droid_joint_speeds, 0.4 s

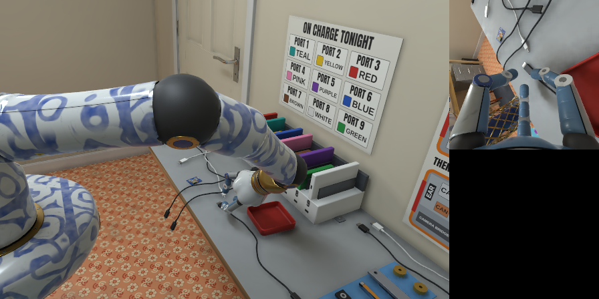R joints 36 74 42 78 0 56 65, 559 68 833, -14 69 -71, 14 -69 -71, 26, tips 0 -21 146, 18 11 146, -18 11 147. Torso joints 576. Base. Camera 198 -558 1367, 42 77 -47, 89 -46 4

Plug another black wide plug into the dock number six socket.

[-0.17, 0.14, -0.03, -0.15, -0.05, 0.05, -0.07, 0.82, 0.000, 0.000, 0.000, 0.000, 0.000, 0.000, 0.000, 0.000, 0.000, 0.000, 0.000, 0.000, 0.000]
